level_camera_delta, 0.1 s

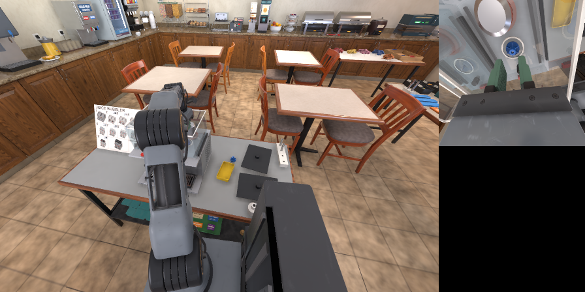R -171 467 643, 4 99 12, 93 1 -38, 25. Base. Head -83 43. Camera 1529, 0 68 73, 100 0 0

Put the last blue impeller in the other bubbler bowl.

R534448509503504499507 B500500500
